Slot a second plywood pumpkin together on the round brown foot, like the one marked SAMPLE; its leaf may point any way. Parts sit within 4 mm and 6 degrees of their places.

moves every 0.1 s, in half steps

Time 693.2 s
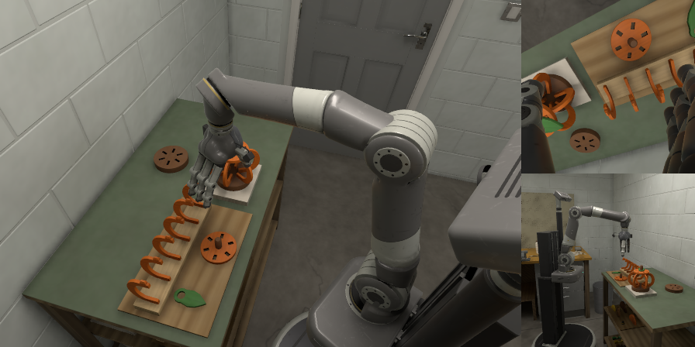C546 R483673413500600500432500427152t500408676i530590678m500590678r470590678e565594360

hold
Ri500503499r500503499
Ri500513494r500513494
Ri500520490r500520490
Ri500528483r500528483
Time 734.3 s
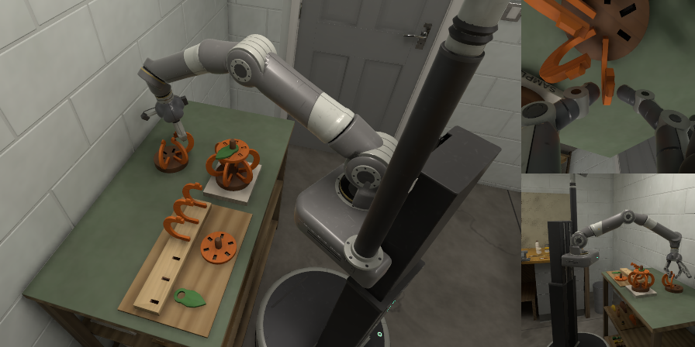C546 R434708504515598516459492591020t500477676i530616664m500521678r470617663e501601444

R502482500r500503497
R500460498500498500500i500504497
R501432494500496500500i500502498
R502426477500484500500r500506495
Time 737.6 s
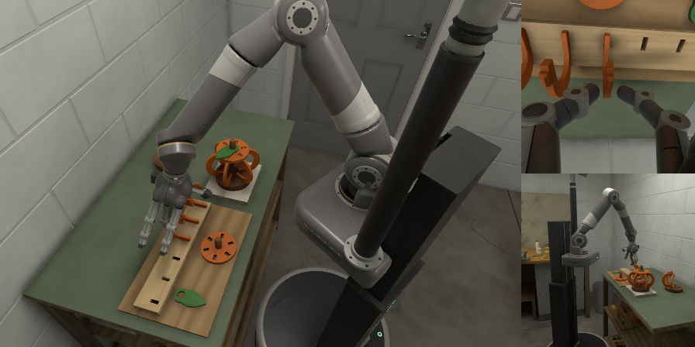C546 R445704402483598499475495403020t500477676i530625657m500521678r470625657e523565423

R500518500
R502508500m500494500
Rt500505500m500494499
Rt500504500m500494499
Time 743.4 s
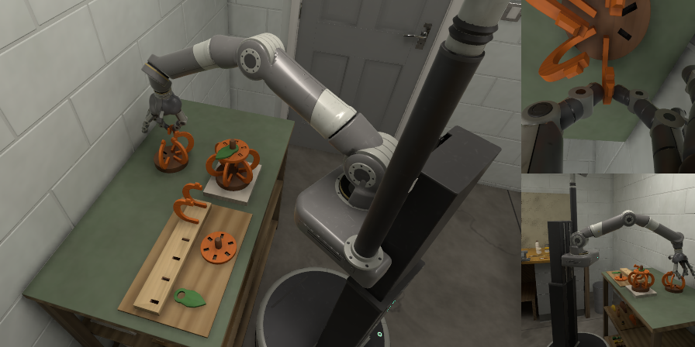C546 R423708513496598520401494509008t500483675i530595677m500514678r470596676e506603455

Rt500494500i500515492m500506500r500514492
Rt500496500i500520488r500521487
Ri500521487m500504500r500520487
R500494500i500516489r500515489
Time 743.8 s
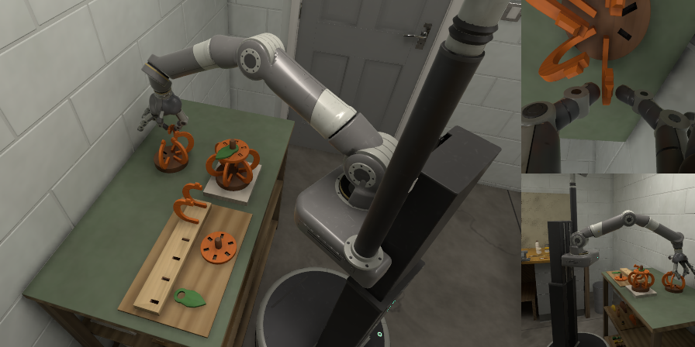C546 R423708513496598520401494509019t500478675i530612667m500520678r470614666e506603455

R500484500i500511491r500510492
R500466498i500507494
R501438496r500504497
R505426483500494498500
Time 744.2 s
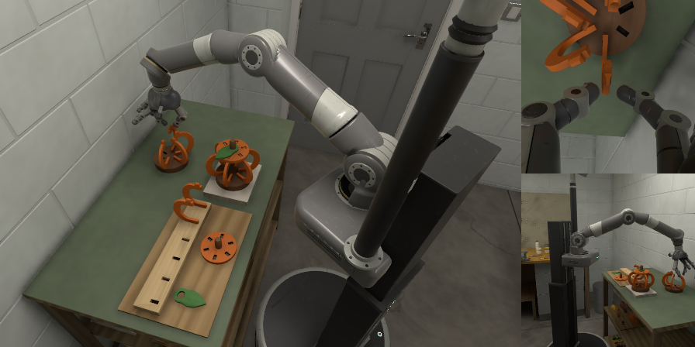C546 R423700512496598520401494509020t500477675i530624658m500521678r470624658e508599453

R513442459500482498500r500501499
R520466433500472500500
R527486409500460500500
R532496392498452498500
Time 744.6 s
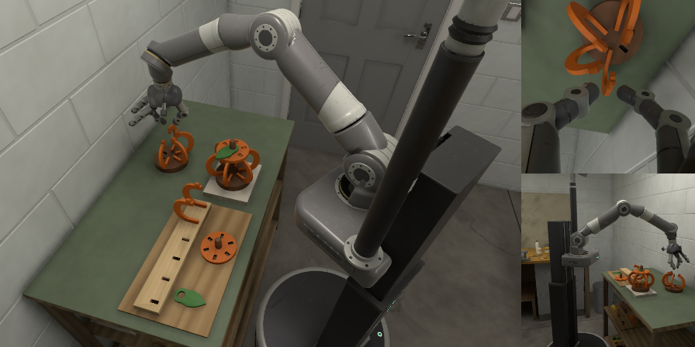C546 R427692498491598520401494488020t500477675i530624657m500521678r470624657e516584448

R535500383498450498500
R535500383498450498500
R534500381498450498500
R532498382498450498500
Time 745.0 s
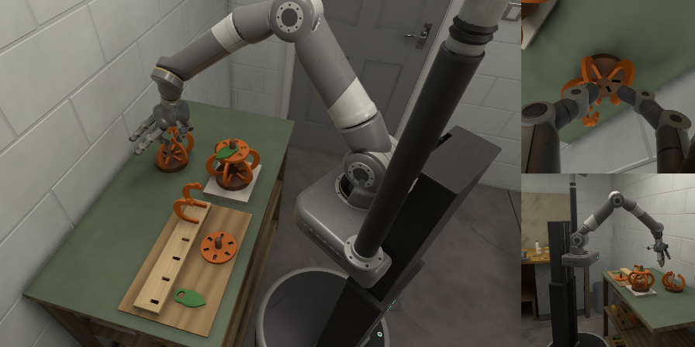C546 R435692472485598514414494450020t500477675i530624657m500521678r470624657e526571441

R533500384497450496500e535468483
R533500384497450496500
R533500384498450498500
R533500384498450498500
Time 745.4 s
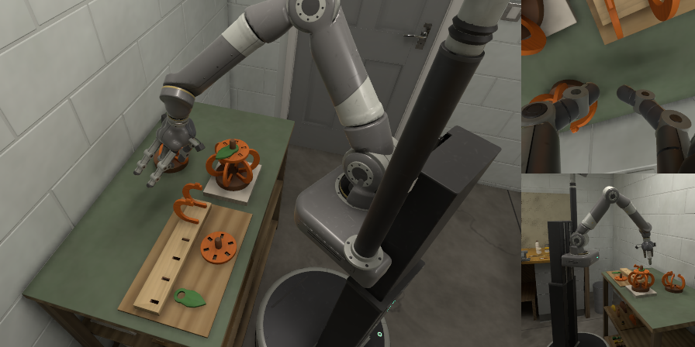C546 R442692445482598508440495420020t500477675i530624657m500521678r470625657e533563436

R531500386498452498500
R528502399498456498500
R521508421498466498500
R514514446498476498500
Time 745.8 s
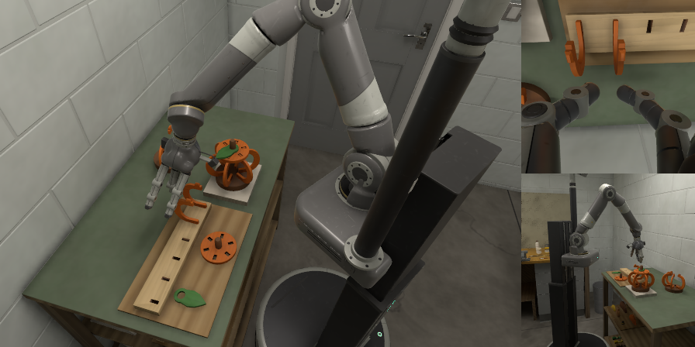C546 R449692423481598501469495405020t500477675i530624657m500521678r470625657e536560432

R507518474498488498500
R502518491
R500510498
R500502500500500500500
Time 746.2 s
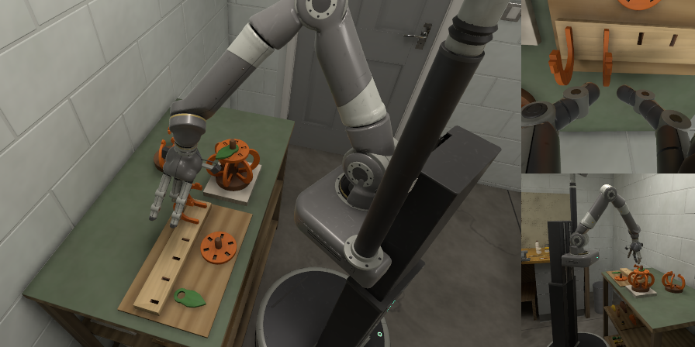C546 R450696419482598499474495404020t500477675i530624657m500521678r470625657e534561432

hold
hold
R500504500
R498508500
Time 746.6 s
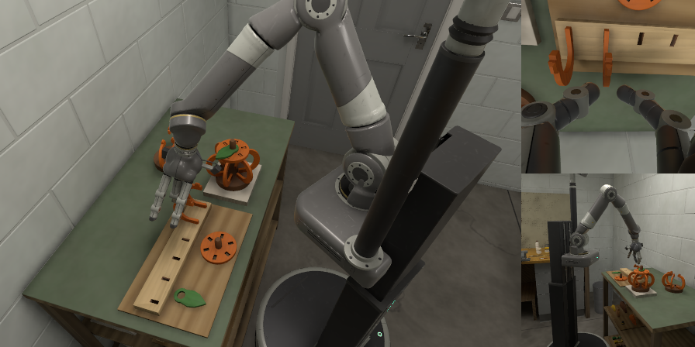C546 R450696419482598499474495403020t500477675i530624657m500521678r470625657e534561432

R500520500
R500530500
R500536500
R500534500t500503500m500497500
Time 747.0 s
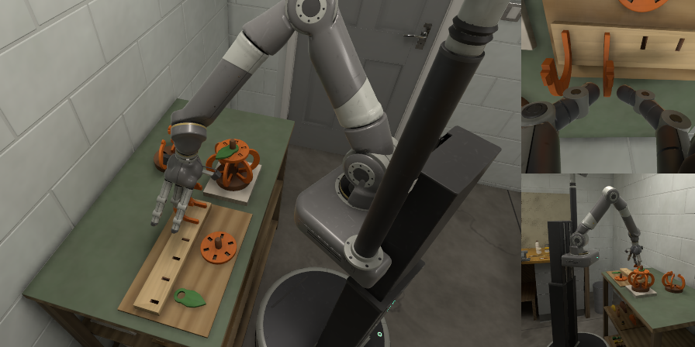C546 R450703419482598499474495404020t500477675i530624657m500521678r470625657e530564433

R500522500t500504500m500496500
R502512502m500496500
Rt500504500m500496500
R500500500t500504500m500496500
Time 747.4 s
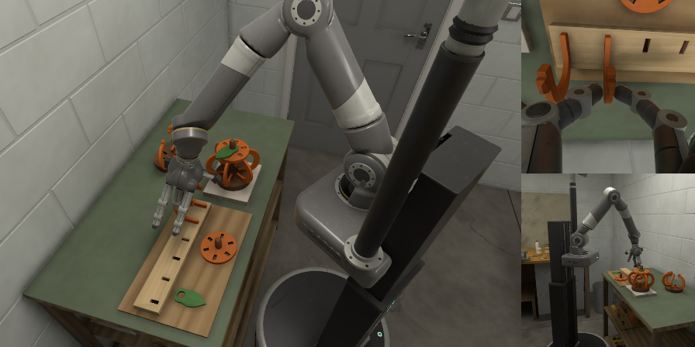C546 R450706419482598500474495403011t500482675i530624657m500516678r470625657e528565433

Rm500496500
Rt500504500m500496500
R500498500t500504500m500495500
R500490500t500501499m500496498
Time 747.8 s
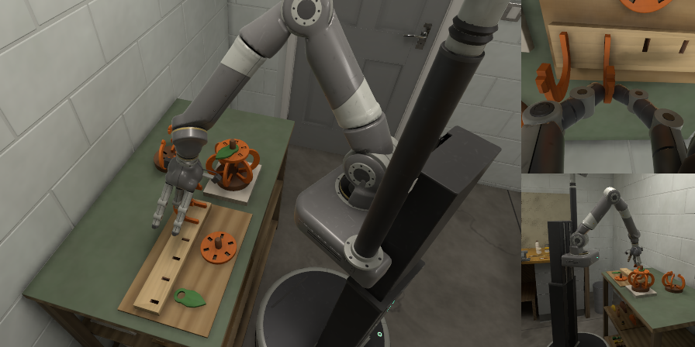C546 R450705419482598500474495403006t500485676i530624657m500514679r470625657e528565433

R500474500t500506497i500495505m500489495r500494505
R498442502t500511495i500493506m500482491r500493506
R498412509t500512495i500493506m500482492r500492506
R489394529500502500500t500512495i500492506m500482492r500492506
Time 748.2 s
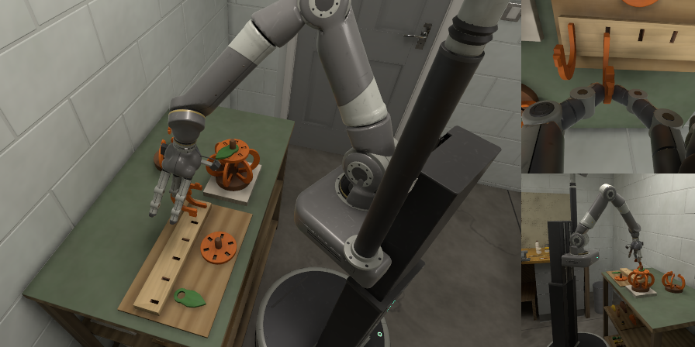C546 R449690421481598500474495403003t500485675i530618663m500512677r470617663e536560432

R478390553500506500500i500492506r500492506
R462396580498510498500i500492506r500492505
R454408600498512498500i500492505r500492505
R450438611500514500500i500492505r500492505
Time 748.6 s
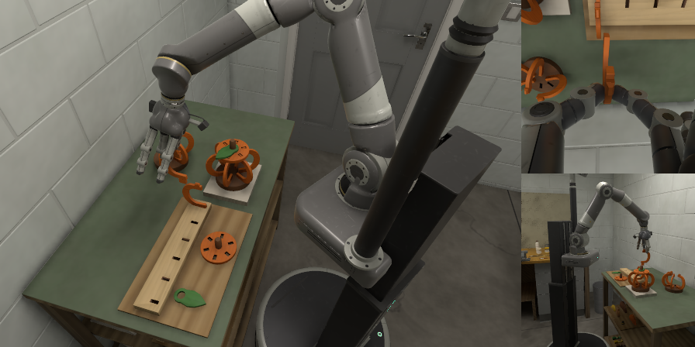C546 R440668439481598501467494406003t500485675i530608670m500512677r470607670e543558433

R449468616500514502500r500492505
R447488616500514502500i500494503r500492505
R449498618500514500500r500492504
R451500615500514502500i500496502
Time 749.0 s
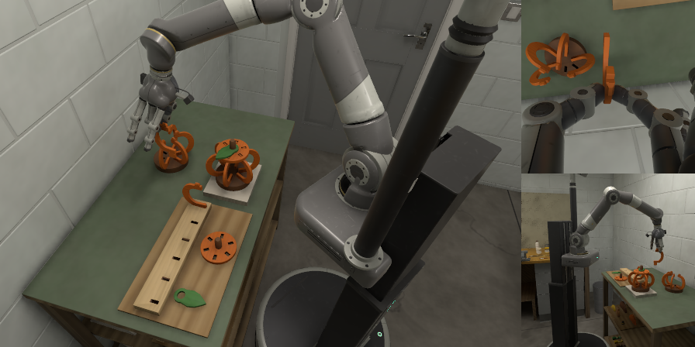C546 R429666465481598502457494410003t500485675i530601674m500512677r470598675e535566444

R448500614503514504500i500496502
R448500612502514502500i500496502r500498501
R450504613500514502500
R450516611503514504500
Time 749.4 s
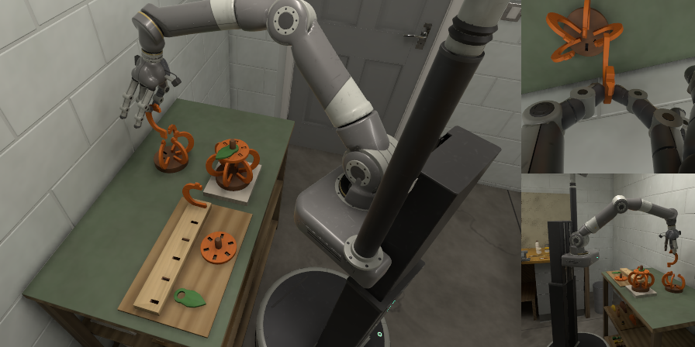C546 R417666491481598504448493415003t500485675i530597676m500512677r470595676e524580453

R455532604503512504500i500498501r500499500
R462556580502510502500
R474580556502506502500
R485592529502504502500
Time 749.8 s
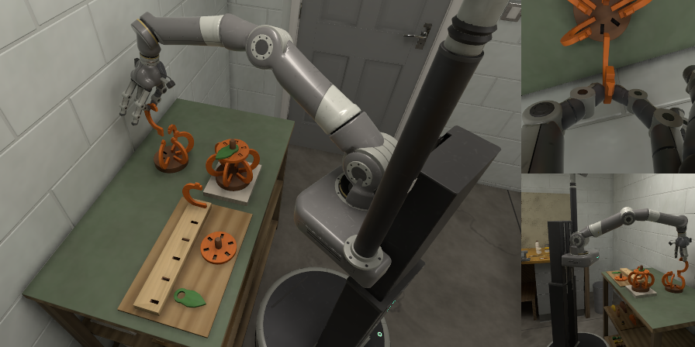C546 R410681507481598505442493419003t500485675i530596676m500512677r470594676e512600459

R494592511
R498586502
R500574500e503524518
R502546500
